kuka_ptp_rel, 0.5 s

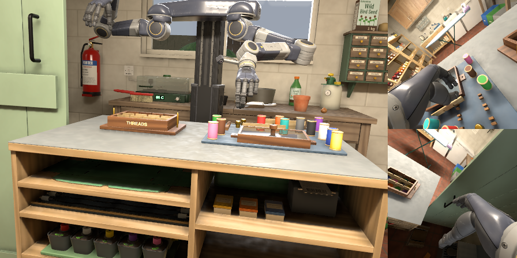R joints 79 94 -47 113 89 -98 34, 404 -310 1280, 0 0 -100, 100 0 0, 96, tips 15 -12 123, 21 106 124, 4 106 125, -13 107 122, -28 104 102. L joints 82 70 -105 113 25 -57 63, 485 332 1005, 16 4 -99, -95 -25 -17, 11, tips 15 -34 125, 23 -60 125, 7 -59 125, -10 -40 66, -21 -39 59. Torso joints 686. Base. Camera 1567 587 1115, -92 -36 -18, -37 93 5

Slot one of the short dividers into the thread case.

R: PTP_REL {A1 -0.09, A2 -0.07, A3 -0.20, A4 -0.08, A5 -0.16, A6 0.11, A7 -0.05}
L: PTP_REL {A1 11.08, A2 4.72, A3 -2.51, A4 -3.89, A5 6.64, A6 13.04, A7 -8.15}
L: GRIP(11.0)
